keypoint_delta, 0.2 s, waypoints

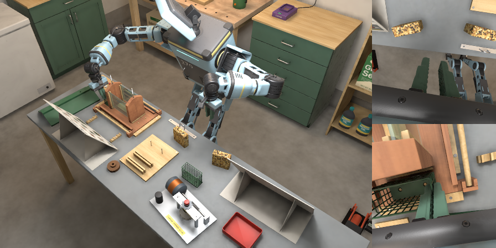R -569 1349 1575, 19 97 -17, -68 0 -74, 2. L 89 1124 1151, 0 100 0, -67 0 74, 17. Base. Camera 1440, -2 72 70, 100 3 0

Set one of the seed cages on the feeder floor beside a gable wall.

R500501500509500510491500490 L500500500 B500500500
